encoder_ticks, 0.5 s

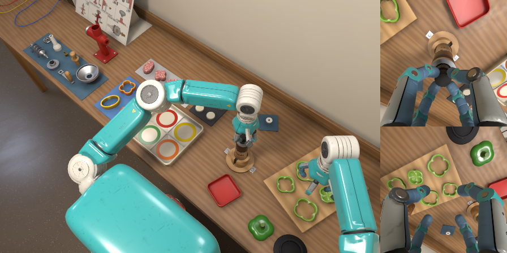R joints 132 74 -108 93 125 -93 -51, 452 -308 244, 0 0 -100, 0 100 0, 58, tips 0 -35 123, 36 0 123, 0 36 123, -36 0 123. L joints 120 19 -81 60 -64 95 -119, 473 -41 199, 0 0 -100, -100 9 0, 20, tips 0 16 123, 18 0 122, 0 -17 123, -16 0 123. Torso joints 349. Base. Camera -12 -283 1166, 36 37 -86, 64 -77 -6
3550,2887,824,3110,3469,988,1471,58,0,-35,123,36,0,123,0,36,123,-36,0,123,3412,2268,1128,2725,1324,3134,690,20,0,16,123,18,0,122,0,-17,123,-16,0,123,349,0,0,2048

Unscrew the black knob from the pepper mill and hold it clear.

3548,2887,823,3112,3469,990,1471,58,0,-35,123,36,0,123,0,36,123,-36,0,123,3454,2273,1043,2728,1401,3089,1358,5,0,5,118,4,0,116,0,-1,116,-2,0,116,350,0,0,2048
